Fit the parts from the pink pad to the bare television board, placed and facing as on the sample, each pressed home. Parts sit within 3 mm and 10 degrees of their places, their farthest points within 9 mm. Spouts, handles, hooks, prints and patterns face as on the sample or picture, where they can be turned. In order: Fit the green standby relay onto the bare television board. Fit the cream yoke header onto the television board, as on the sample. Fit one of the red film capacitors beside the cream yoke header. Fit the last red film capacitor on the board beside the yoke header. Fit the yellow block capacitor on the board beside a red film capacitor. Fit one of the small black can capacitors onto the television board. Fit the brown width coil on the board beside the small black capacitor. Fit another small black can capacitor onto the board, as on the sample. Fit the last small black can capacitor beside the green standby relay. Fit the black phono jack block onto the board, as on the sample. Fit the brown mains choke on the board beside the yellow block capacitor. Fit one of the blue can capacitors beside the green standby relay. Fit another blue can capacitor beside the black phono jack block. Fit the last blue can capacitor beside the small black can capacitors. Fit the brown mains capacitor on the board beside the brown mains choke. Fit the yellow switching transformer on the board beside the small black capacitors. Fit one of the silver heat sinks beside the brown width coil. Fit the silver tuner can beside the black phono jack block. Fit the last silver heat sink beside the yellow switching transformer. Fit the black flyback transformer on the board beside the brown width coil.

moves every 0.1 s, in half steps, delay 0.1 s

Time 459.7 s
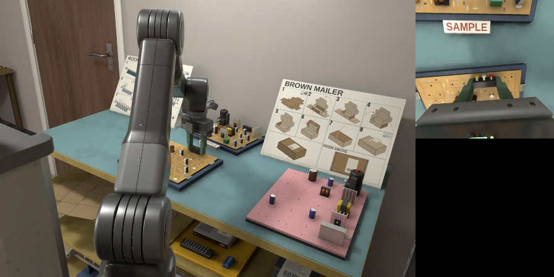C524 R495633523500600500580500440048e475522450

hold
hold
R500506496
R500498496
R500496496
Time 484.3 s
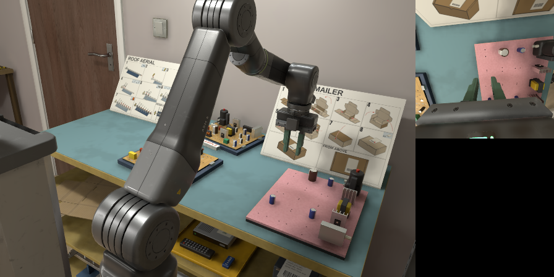C524 R575611480499600500584500445028e512513425

R609506481
R603510482
R588512484
R563512489
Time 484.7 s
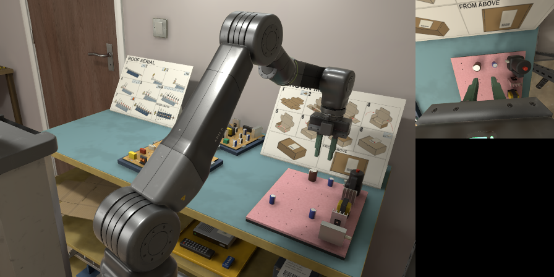C524 R595613477499600500584500445028e523520427

R535508493
R514504496
R502498499500498500500
hold
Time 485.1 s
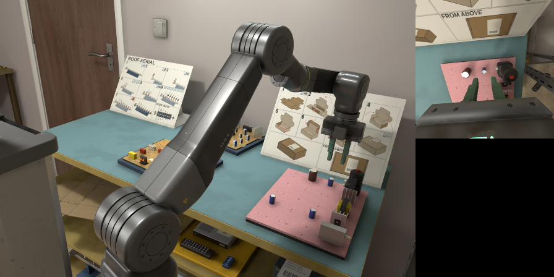C524 R602614476500600500584500445028e529525428

hold
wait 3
R496498500
R494498501
hold
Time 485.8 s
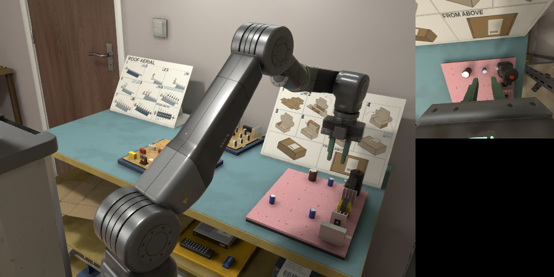C524 R602614476499600500584500446028e529525428

hold
hold
R499506498
R499516498
R497534499
